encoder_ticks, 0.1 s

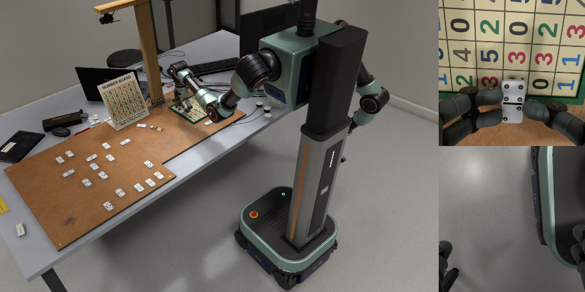R joints -46 10 78 14 -31 -89, 3 -309 447, 0 0 -100, 9 100 0, 126, tips 0 -75 146, 12 74 147, -12 74 147. L joints 31 0 78 0 -109 4, 571 240 788, 0 0 -100, -100 -8 0, 18, tips 0 19 130, 12 -16 131, -12 -16 131. Torso joints 656. Base. Camera -733 1007 1793, 61 -46 -64, -62 -78 -3
1521,2162,2931,2202,1690,1031,126,0,-75,146,12,74,147,-12,74,147,2405,2052,2935,2050,803,2099,18,0,19,130,12,-16,131,-12,-16,131,656,0,0,2048

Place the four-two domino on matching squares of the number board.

1521,2162,2931,2202,1690,1031,126,0,-75,146,12,74,147,-12,74,147,2447,1984,2863,1992,835,2121,3,0,15,128,12,-13,130,-12,-13,130,656,0,0,2048
